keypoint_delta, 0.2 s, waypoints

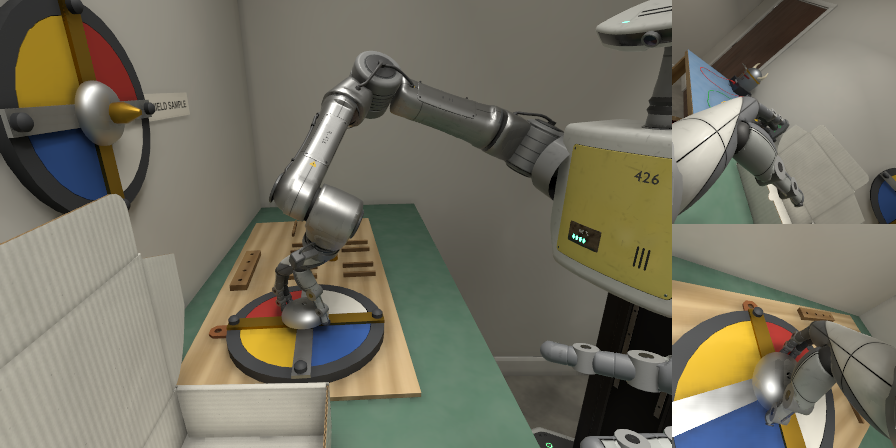R -83 400 624, 7 100 -1, -72 6 69, 83, tips 9 -6 133, 26 93 135, 7 94 135, -11 47 60. L 157 203 203, -94 -2 33, 33 9 94, 104, tips 9 10 133, 25 -112 135, 6 -113 135, -11 -113 131. Base. Camera 452, -1 34 94, 100 4 0

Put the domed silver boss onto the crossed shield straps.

R500506501490500509510498490t500500501i500499500m500499500r500499500 L500500500500500500500500500 B500500500
